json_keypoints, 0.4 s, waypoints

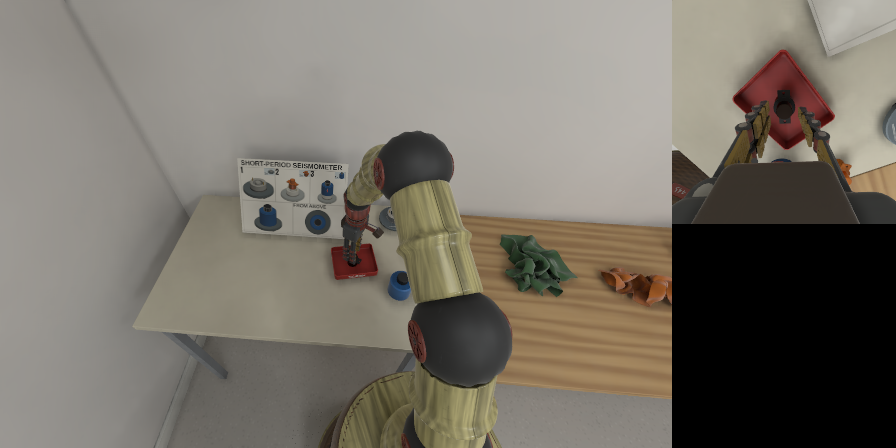R 617 -52 75, 0 0 -100, 69 -72 0, 46. Base. Camera 55 170 943, 62 -17 -76, -27 -96 0
{"arm": {"points": [617.0, -52.3, 195.3, 593.6, -28.1, 75.4, 639.5, -76.0, 75.1]}, "base": [0.0, 0.0, 0.000]}

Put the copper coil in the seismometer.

{"arm": {"points": [611.8, -83.1, 220.5, 589.9, -57.4, 100.5, 633.5, -109.1, 100.5]}}
